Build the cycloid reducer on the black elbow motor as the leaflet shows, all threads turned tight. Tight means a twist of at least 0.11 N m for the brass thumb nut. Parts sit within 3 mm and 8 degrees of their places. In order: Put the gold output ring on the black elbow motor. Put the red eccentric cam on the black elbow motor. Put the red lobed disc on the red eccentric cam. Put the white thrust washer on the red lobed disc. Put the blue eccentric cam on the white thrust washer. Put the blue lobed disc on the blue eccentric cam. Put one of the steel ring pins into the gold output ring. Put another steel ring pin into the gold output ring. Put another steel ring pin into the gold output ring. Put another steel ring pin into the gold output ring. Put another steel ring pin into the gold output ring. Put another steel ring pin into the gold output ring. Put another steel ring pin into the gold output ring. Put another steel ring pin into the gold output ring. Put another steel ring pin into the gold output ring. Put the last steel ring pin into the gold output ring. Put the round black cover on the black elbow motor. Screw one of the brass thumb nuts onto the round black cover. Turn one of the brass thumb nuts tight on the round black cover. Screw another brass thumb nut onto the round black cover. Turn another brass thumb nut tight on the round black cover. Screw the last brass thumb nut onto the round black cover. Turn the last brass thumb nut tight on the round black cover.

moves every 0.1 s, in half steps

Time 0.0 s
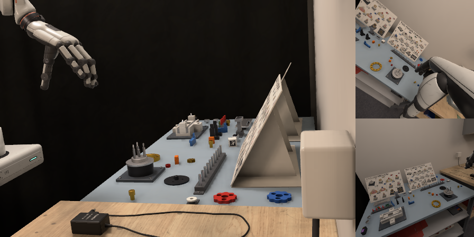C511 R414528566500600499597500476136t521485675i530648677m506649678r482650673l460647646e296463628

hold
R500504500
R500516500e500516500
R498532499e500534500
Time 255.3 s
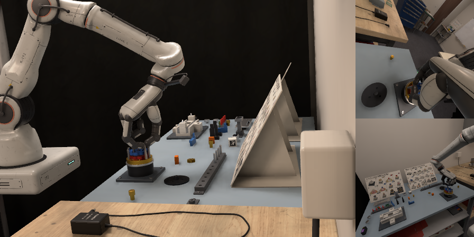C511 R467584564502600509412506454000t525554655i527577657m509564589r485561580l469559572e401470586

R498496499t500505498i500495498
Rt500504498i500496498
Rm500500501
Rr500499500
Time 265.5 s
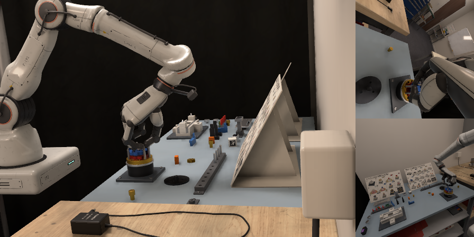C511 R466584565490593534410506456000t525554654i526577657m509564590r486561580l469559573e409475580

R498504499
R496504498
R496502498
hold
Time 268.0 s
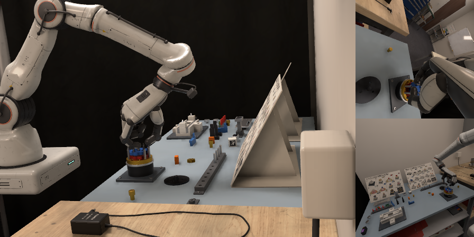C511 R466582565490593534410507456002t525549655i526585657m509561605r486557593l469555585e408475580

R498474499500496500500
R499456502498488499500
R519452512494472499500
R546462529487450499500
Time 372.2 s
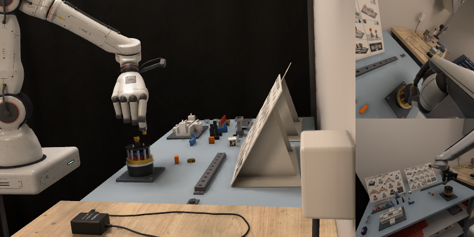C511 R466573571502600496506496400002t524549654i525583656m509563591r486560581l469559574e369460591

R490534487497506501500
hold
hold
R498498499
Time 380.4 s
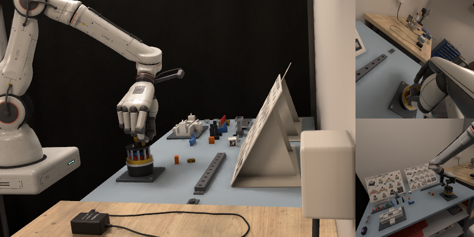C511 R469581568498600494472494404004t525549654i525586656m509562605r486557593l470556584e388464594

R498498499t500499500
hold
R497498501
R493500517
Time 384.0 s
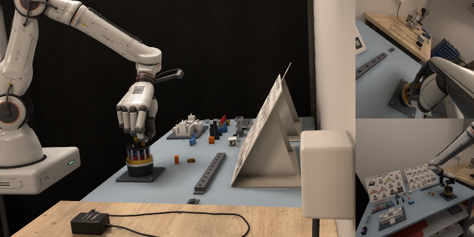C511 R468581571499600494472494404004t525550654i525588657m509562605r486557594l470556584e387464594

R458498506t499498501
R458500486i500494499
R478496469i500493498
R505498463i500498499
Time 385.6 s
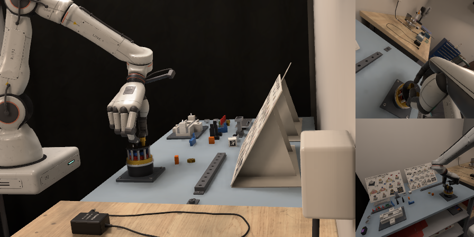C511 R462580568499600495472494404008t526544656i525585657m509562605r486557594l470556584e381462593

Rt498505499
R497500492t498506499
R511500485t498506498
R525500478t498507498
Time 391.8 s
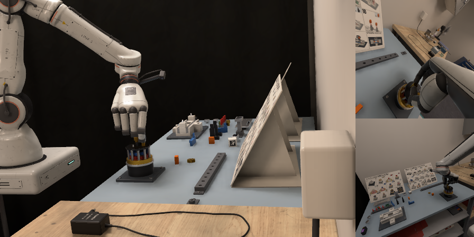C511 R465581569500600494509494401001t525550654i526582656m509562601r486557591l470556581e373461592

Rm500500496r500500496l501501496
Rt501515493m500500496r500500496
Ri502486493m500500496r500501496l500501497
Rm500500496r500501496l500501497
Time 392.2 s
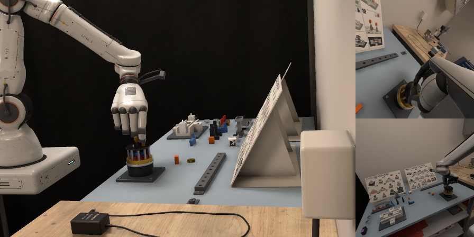C511 R465581569500600494509494401000t525550654i526582656m509562596r486557586l470557577e373461592

Rm500500496r500501496l500501497
Rm500500496r499501496l500501497
R502498496
Rm500501497r499502498l500501498
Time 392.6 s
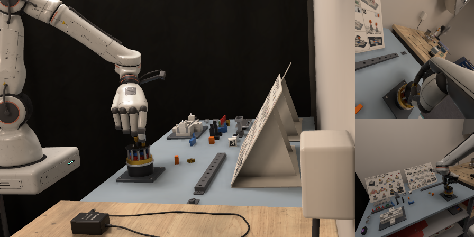C511 R465581569500600494509494401000t525550654i526582656m509562591r486558581l469559573e373461592

hold
hold
R501498498500526500500m500501499r500502499
R500498500500556500500
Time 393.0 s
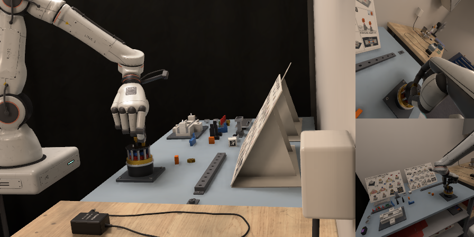C511 R465581569500600494495494400001t523550654i526581656m509564589r486560580l469559572e375461592

R500498500500566500500
R500498500500568500500
R500498500502568501500
R500498500502564501500t506516493
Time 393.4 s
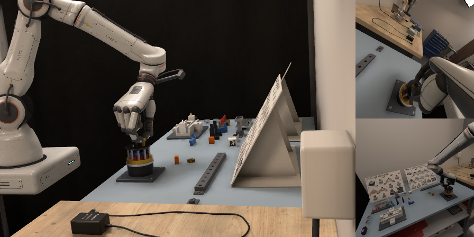C511 R465581569497600495448494415001t521550654i526581656m509564589r486561580l469559572e390465594

R498498499502540501500
hold
hold
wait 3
R496498498
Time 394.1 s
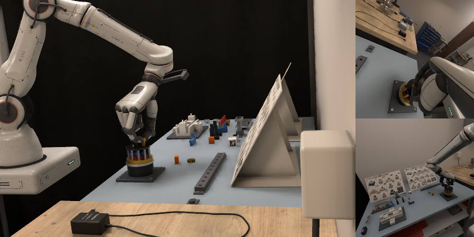C511 R465581569496600495439494421001t521550654i526581656m509564589r486561580l469559572e395467593

hold
Rt508516493i502487493
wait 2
Rt504508497i501493497
Rt499500500i501500500
Rt499499500i500501500
Rt500499500i500502500
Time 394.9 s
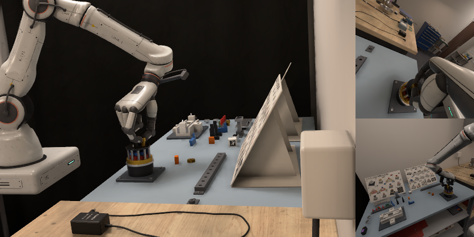C511 R465581569496600496438494421004t520548654i526583656m509564589r486561580l469559572e395467593

Rt501498500i500502500
Rt501498500i500503500
Rt501497500
Rt500497499
Rt500499500i499502500m500499503r500499502l500499502
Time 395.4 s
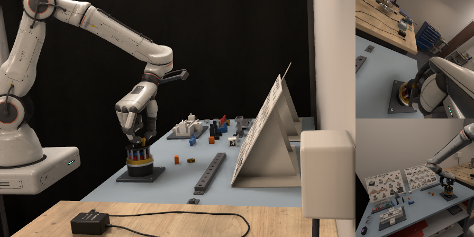C511 R465581569496600496438494422008t521545654i526586656m509564589r486561580l469559572e395467593

Rt502500500m500499508r500500505
R497490501m500499508r500498505l501497507
R497476501t503500500m500500509r500495506l501499504
R498466499m499500508r500496506l501498508
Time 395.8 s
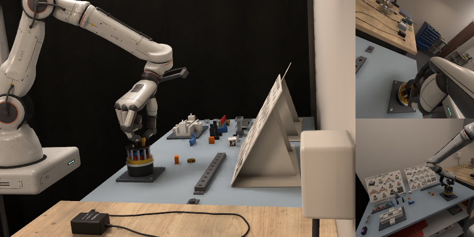C511 R465579570496600496438494422009t523545654i525588656m509563597r486558586l469557578e394467593

R498466499m499499507r500498505
R496474498m500499505r500500503l501499505
Rr500500503
Rl500500502
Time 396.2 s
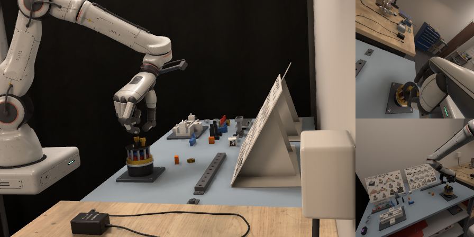C511 R465573569497600496438495422008t524545654i525588656m509561605r486556591l470556583e391466593

R498500499r500501502l500500501
Rr500501502
R498498499 B500503500
B500511500
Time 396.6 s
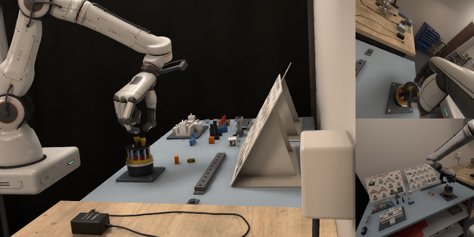C511 R465573570496600496438494422008t524545654i525588656m509561605r486557594l469556585e392466593

B501522500
B502534500
R501498503498500499500 B502545500
B502553500
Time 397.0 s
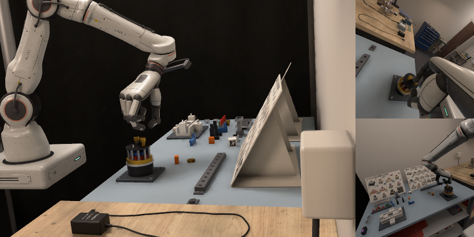C511 R469573583497600496438495422008t524545654i525588656m509561605r486557594l469556585e395466606

B502558500
R497500501 B502563500
B502565500
B503565500
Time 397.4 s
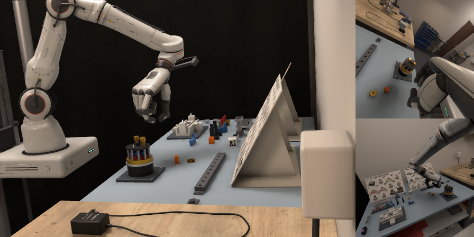C511 R476573609497600495438494422008t524545654i525588656m509561605r486557594l469556585e403466632

B503562500
B502556500
B501550500
B501542500
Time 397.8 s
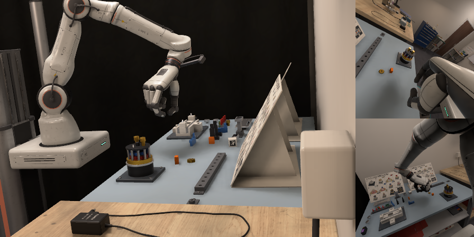C511 R483573633497600495438494422008t524545654i525588656m509561605r486557594l469556585e410466657

B501531500
B501520500
hold
hold
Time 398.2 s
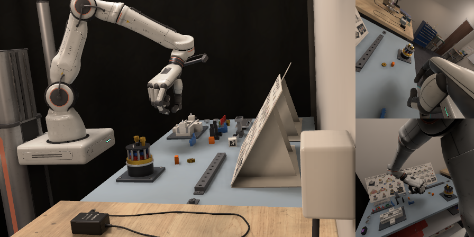C511 R486573642497600495438494422008t524545654i525588656m509561605r486557594l469556585e413466666

hold
hold
hold
R498474499500488500500
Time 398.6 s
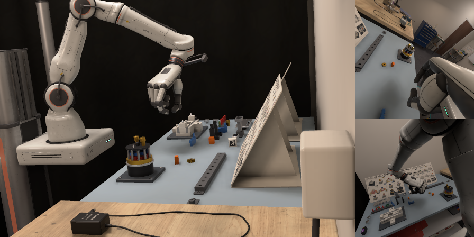C511 R486573642497600495438494422008t524545654i525588656m509561605r486557594l469556585e412466665

R502450505500472500500
R514448523500448500500
R531468544500428500500
R548490566498416499500
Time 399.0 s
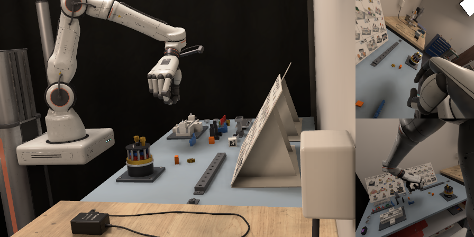C511 R490564647498600494471494405008t524545654i525588656m509561605r486557594l469556585e402462666

R558508579498414499500
R561518585501414498500
R561518585503414499500
R562518583503412497500
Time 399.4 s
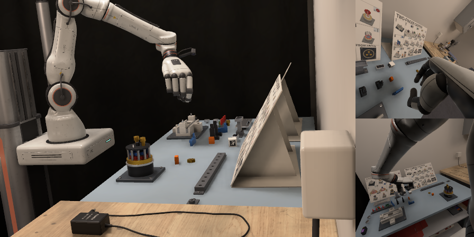C511 R503567665500600493535493407008t524545654i525588656m509561605r486557594l470556585e398462668

R562518583503414497500
R561518585503412497500
R560516582503414497500
R560516578506416496500
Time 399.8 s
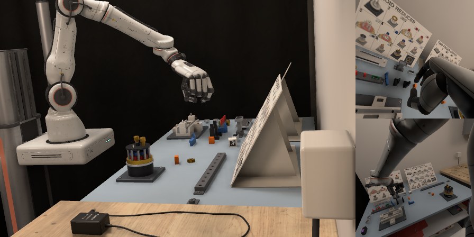C511 R517572683503600494585494448008t524545654i525588656m509561605r486557594l470556585e399462669

R557514575506422496500
R548512562506434496500
R537508546506448496500
R531504535506460496500
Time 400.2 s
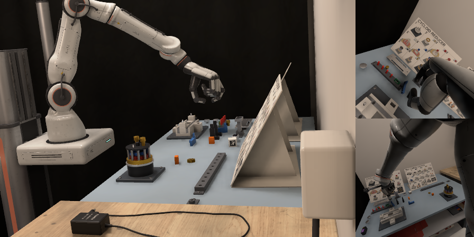C511 R528575698505600497600495496008t524545654i525588656m509561605r486557594l470556585e405463670

R525504528503468497500
R522504525503472497500
R519504521503476497500
R516504518505478498500
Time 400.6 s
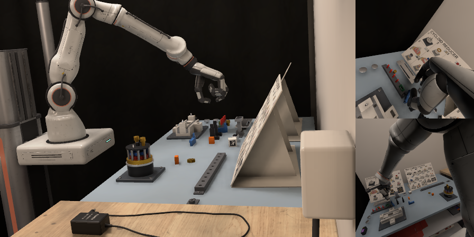C511 R533576704506600499598494518008t524545654i525588656m509561605r486557594l470556585e410465670

R515504520504478500500
R517502520503476499500
R517504522503476499500
R518504523503474499500
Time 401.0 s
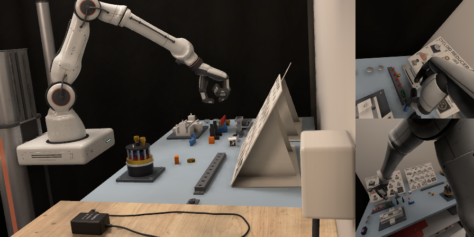C511 R537577709506600500593494535008t524545654i525588656m509561605r486557594l470556585e415467671

R521506527502472501500
R524506530502468501500
R528506536504462500500
R537508546504452500500
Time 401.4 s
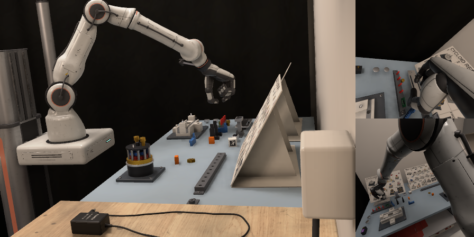C511 R543579715505600501582495557008t524545654i525588656m509561605r486557594l470556585e424472672

R543512553503444499500
R543520553503438499500
R537528546504436502500
R526538531506444502500
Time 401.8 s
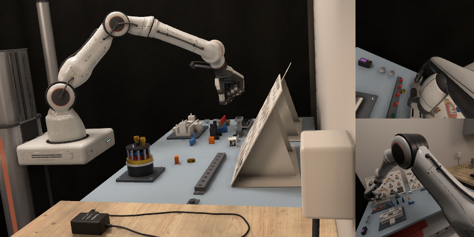C511 R552584727504600502547496588008t524545654i525588656m509561605r486557594l470556585e443487675

R513546514506456501500
R503534503504474500500
hold
hold
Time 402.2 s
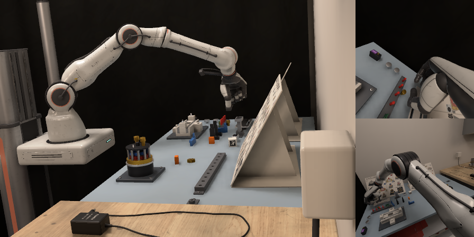C511 R554591729503600504527495596008t524545654i525588656m509561605r486557594l470556585e451497676

R499498497
R499500497
R493514495
R485534489
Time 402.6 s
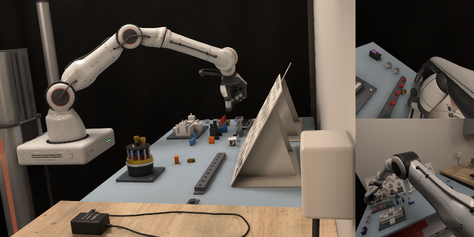C511 R554592729503600504527495596008t524545654i525588656m509561605r486557594l470556585e451497675

R484550487
R489554491
R493548495
R494534498502500501500
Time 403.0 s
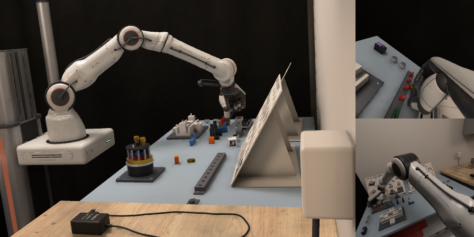C511 R552603727502600505528495596008t524545654i525588656m509561605r486557594l470556585e453499675

R497516497
hold
R498498499
hold
Rt500501500i500499500
Rt500505500i500495500
